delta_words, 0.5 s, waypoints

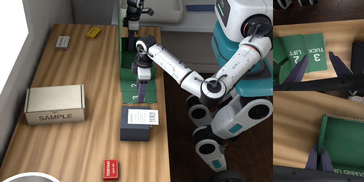R -1 1003 1474, -6 100 2, 7 2 -100, 9. L 44 986 1105, -6 100 7, 7 7 -99, 70. Base. Camera 1024, 2 66 75, 100 -3 0

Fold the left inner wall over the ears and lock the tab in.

R down 5 away 3 tipaway 2 close 9 L away 2 tipaway 0 B500500500
